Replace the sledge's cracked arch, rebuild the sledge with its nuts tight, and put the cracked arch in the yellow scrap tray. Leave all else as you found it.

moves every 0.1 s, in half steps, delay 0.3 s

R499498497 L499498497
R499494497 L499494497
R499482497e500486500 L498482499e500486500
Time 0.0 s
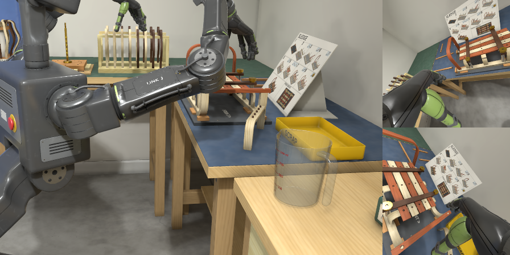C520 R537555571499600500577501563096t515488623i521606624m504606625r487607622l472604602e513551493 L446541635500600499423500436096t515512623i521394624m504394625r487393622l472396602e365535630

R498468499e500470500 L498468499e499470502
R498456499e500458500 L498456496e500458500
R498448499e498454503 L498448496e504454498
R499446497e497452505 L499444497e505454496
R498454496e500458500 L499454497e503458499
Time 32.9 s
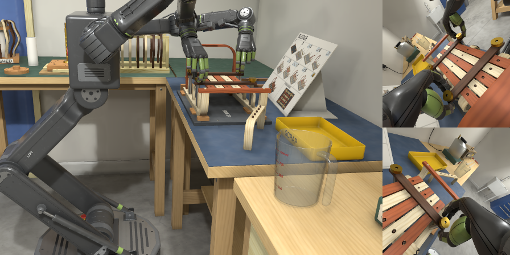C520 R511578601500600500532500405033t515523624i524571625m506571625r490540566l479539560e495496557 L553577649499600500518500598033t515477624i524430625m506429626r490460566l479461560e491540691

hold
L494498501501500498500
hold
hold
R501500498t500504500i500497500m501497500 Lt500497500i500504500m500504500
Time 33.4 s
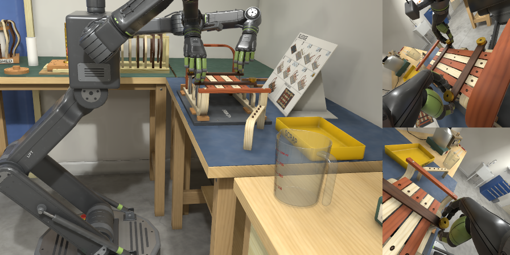C520 R511578600500600500518500402033t515523624i524571625m506571625r490540566l479539560e495496559 L553577649499600500532500595033t515477624i524430625m506429626r490460566l479461560e493539681

R501500498500498500500t500512500i500488500m501488500 L496498499500498500500t500489500i500512500m500513500
Rt500512500m500488500 L496498499500496500500t500489500i500512500
R498498499500494500500t500501500i499500500m500500499 L497498501500492500500t500490500i500506499m500503499
R497498501500474500500t501506497i499500498m499499497r500500498l500501498 L498500503500474500500t501496499i499501499m500503498
R497500501500454500500t502512496i499497498m500497497r500500497l500500497 L496500502500456500500t501491497i499504498m499506497r500500498l500499498
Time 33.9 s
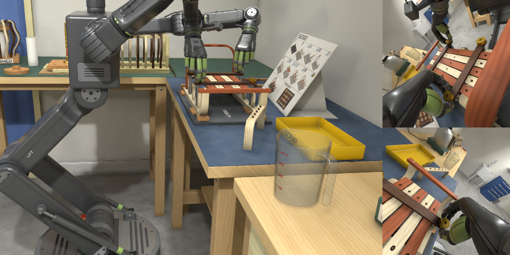C520 R511578600500600500519500402021t515529625i524565626m507565626r490540566l479539560e495496559 L553577649500600500532500595021t515472625i524437626m506436627r490460566l479461560e493539682

R497498501500446500500t501513496i499494498m500495498r500500497l501500497 L496498502500446500500t502486495i498507498m499510496r500500497l501500497
R497496501500442500500t500513497i499493499m500495499r500500497l501500497 L497498501500442500500r500500497l501500497e468502575
R498498499500430500500r500500497 L497498501500430500500r500500497l501500497e463484574
R498498499503416499500i499493498r500500497l500500498e489500439 L497498501501414498500r500500497
R497498498503410499500m500495498r500500497l500500498 L496498502501408498500r500500497l500500498
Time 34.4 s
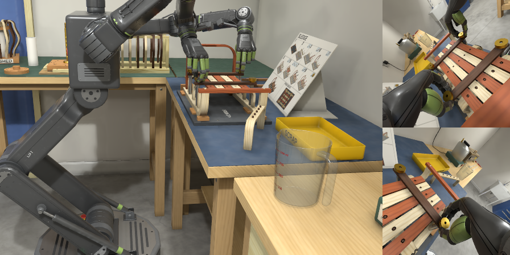C520 R511578600499600500556500417020t515530624i524566625m506565624r490540563l479539556e494495554 L553577649499600501493499600019t515471624i524437626m506436626r490460563l479461557e487541701

R497498498500412500500 L496498502498410499500r500500497l500500498
R497498501500416500500r500501497l500501498 L499498502498414499500
R497498501500420500500e483530411 L497498501500416500500r500499497l500499498
R498498499500420500500 L496498502500416500500
R497498501500420500500t500513496m500495499r499501499l500501499 L496498502500418500500e509472477
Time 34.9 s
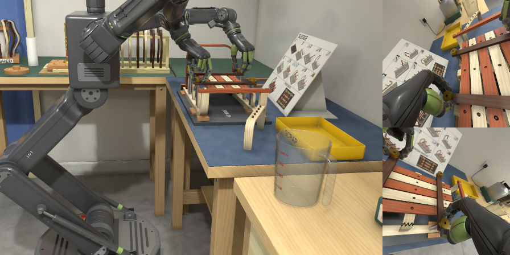C520 R511578600499600500598501482020t515530624i524565625m506565624r490540558l479540553e491499534 L553577649500600500423500564019t515470624i524437626m506436626r490460559l479461553e478532714

R497498501501418498500 L497498501503418499500i499508497r499499499l500499499
R497498501501418498500e473548426 L497498501503418499500
R497498501500422500500r500501499l500501499 L496498502502420501500
R497498501500422500500 L496498502500422500500t501488497r500498499
R499498502500424500500 L496498502502424501500
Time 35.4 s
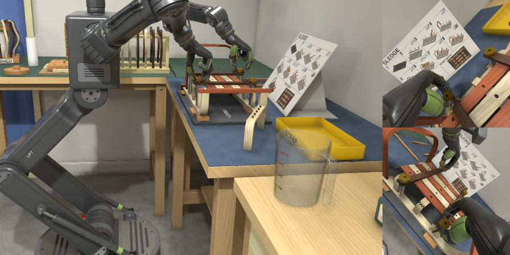C520 R511578600499600500583501555020t514530624i524565625m506565625r490542557l478541552e485510511 L553577649500600500400500492019t515470624i524437625m506435626r490459557l478459551e480524707

R499498502501424498500e508558478 L496498502502424501500
R499498502501422498500e522576489 L497498501502422501500
R499498502500418500500e535582502 L496498499502416501500
R499498502498414499500e544580518 L496498499502414501500
R499498502498412499500e550572537 L496498499502414501500
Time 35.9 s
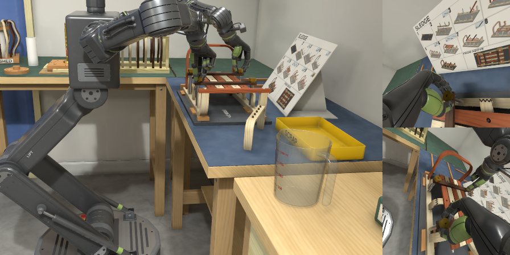C520 R511578600499600500526500596020t514530624i523565625m506564625r490542556l478542551e485525504 L554577649500600500430500428019t515471624i524437625m506436626r490457556l478459551e487522690

R499498502500412500500 L496498499500414500500
R499498502500416500500 L496498499500416500500
R498498503500442500500 L494498498500442500500
R496498502498476499500
R496498502 L494498498500496500500
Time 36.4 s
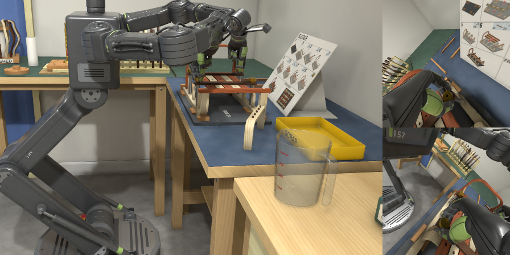C520 R511578600499600500449499586020t515530624i524565625m506564625r490542556l478542551e497540513 L554577649500600500503500400019t515471624i524438625m506436626r490457556l478459551e492528668

hold
Rt499511497i499494499m500496499r500501500 Lt500489497i499506499m500508497
Rt500505499i500498500m500498500 Lt500495499i500502500m500503499
R496498502500504500500t500499500i500501500m500501500r500499500 L494498498499504502500t500501500i500499500m500499500
R496500502500530500500t500497500i500503500m500503500r500499500 L494500498499530502500t500503500i500497499m500497500
R497500501500562500500t500496500i500505500m500505500e468490459 L496500499499562502500t500505500i500496500m500496500
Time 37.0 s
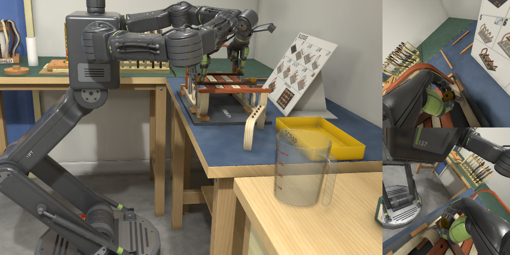C520 R511578600499600500441499581021t515529624i524565625m506565625r490543556l478542551e498540515 L554577649501600501513501401020t515471624i524437626m506435626r490457556l478459551e492529665

R496498502498578499500 L494496501500580500500t500507500i499494500m500494500r500501504l500500502
R496496502498584499500t500497500i500501500m500503500r500500501l500499501e458472455 L494494501500584500500t500504500i499495500m500496499l500501503
R496496502500586500500i500501500r500499502 L496496502500586500500t500501500m500499499r500502506l501502506
R497496501502588501500r500499506l501498505 L496500502499586502500i500499500r500500504e479502583
R496498502500586500500t500499500r500499504l501499504 L496500502500586500500r500499503l500500503
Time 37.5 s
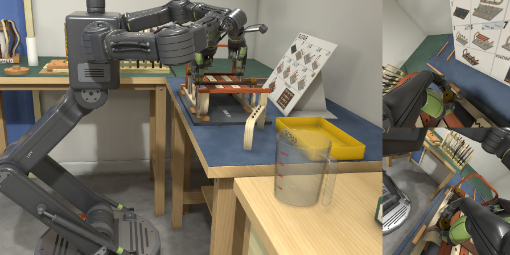C520 R511578600499600499483501599030t515525624i524570625m506569625r490542556l478542551e493538508 L553577648500600500467501406032t515477624i524431626m506429626r490458558l478459552e491525677

R496498502500586500500l501499506 L498498503500586500500r500500502l500500502
R498498503500586500500r500500502e510466517 L498498503500584500500
R498498503500588500500l500499503e523454537 L498498503499584502500r500501501
R498496503500588500500r500500502 L496498502499586502500r500501501l501500501
R501496503500588500500r500500502e539452570 L499498502498588499500r500501501
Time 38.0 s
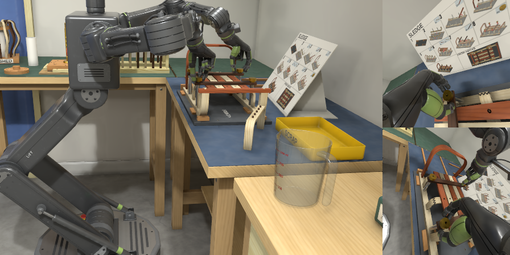C520 R510578600499600500566501575033t515523624i524571625m506570625r490541562l479539558e487529505 L553577649500600501406500467033t515477624i524429625m506429625r490459564l478461558e484526702

R501498503500586500500r500500502 L499498502498586499500r500501501
R499498502500586500500r500500502 L498498503500584500500r500500501
R497498501499586502500e535462594 L499498502500584500500
R497498501499586502500 L499498502500586500500
R496498502497588501500e511446597 L499498502500588500500e522526479
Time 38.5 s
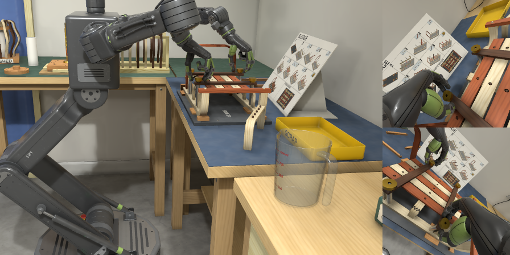C520 R511578600499600501600500504033t515523624i524571625m506570625r490540565l478539559e497518523 L553577649500600501411499545033t515477624i524429625m506429625r490460566l479461559e478534714

R496500502497590501500e489424597 L500498500500590500500
R499496502500592500500e478428589 L498496499498594499500
R498496499500584500500e477448572 L497498498498584499500
R498498499500568500500e481464555 L498498496501568498500
R498498499500556500500e484474545 L499498497501556498500
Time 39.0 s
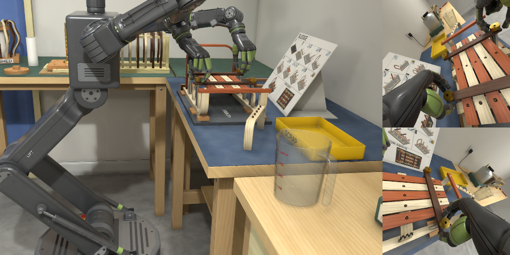C520 R511578601500600500576500435033t515523624i524571625m506570625r490540566l478539559e499505543 L553577649499600500465499594033t515477624i524429625m506429625r490460566l479461559e482540710

R498498499500552500500 L498496499501552498500
R498498499500546500500 L497498501503548499500
R498500499500526500500 L498498499503530499500
R498498499500508500500 L497498498
L494498501500500500500
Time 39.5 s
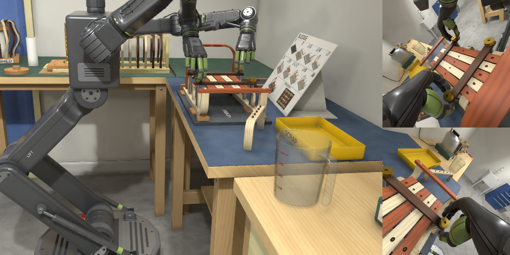C520 R511578601500600500526500403033t515523624i524571625m506570625r490540566l478539559e495496558 L553577649500600500524500597033t515477624i524429625m506429625r490460566l479461559e491540690

R499496502500500500500
R499498502 L496498502
hold
hold
R499498497t500507500i500493500m500493500 Lt500493500i500507500m500507500
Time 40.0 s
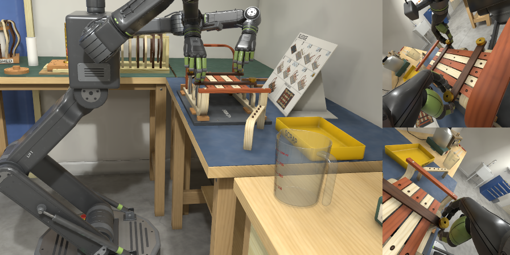C520 R511578601500600500518500402033t515523624i524571625m506570625r490540566l478539559e495497559 L553577649499600500532500595033t515477624i524429625m506429625r490460566l479461559e493539682

R499498497500498500500t500512500i500488500m500488500 L497498501500498500500t500488500i500512500m500512500
Rt500512500i500488500m500489500 Lt500488500i500512500m500512500
R497498501500494500500t501502499i499500499m500500499 L497498501500494500500t500497499i500501499m500501499
R497500501500474500500t501509496i499500498m500498497r500500498l501501498e493494495 L497500501501474498500t501491497i499503498m500502497r500500498l500500498
R497500501500454500500t501514494i499497497m500496496r500500497 L497500501501454498500t502485494i498505497m500504496r500500497
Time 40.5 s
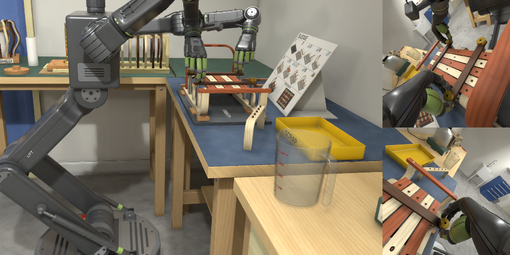C520 R511578600500600500519500402020t515528625i524563626m506564627r490540566l478539559e495497559 L553577649499600500532500595021t515472625i524436627m506436627r490460566l479461559e493539682

R497498501500446500500t500508497i500498499m500498498r500500497l501501497 L494498501498446499500t501486496m500504498r500500497l501500497e476508585
R498498499500444500500m500497499r500500497 L496498499498446499500t502486496i499508498m500507498r500500497
R497496498501434498500t499506499r500500497l500500498 L496496499500434500500t503487497i499509498r500500497l501500498e466494571
R497496498503418499500i499496500m500496499r500500497l500500498 L497498498500416500500r500500497l500500498
R497498498502410501500t499507499r500500497l500500498e492506427 L496498499500408500500e461468560
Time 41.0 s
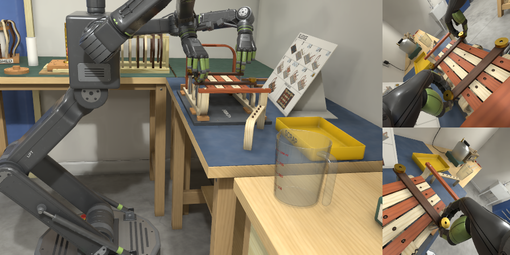C520 R511578600499600500551500414021t516530623i524565625m506566625r490540562l479540556e494495556 L553577649500600500498500600020t514470624i524435625m506435625r490460563l479461557e489541697

R498498499500414500500t499509498i499496499m500495499l500501498 L496498499498412499500t504486496r500499497l500500498
R498498499500418500500t499510497i499495498r500501498l500501498 L496498499498416499500
R497498498500418500500t499509498i500497499r500501498l500501498 L497498498500416500500t505486496r500499498l500499498
R497498498501420498500e479538408 L497498498502418501500e496448485
R497498498501418498500r499501499l500501499 L497498498502418501500r499499498l500499499e507466476
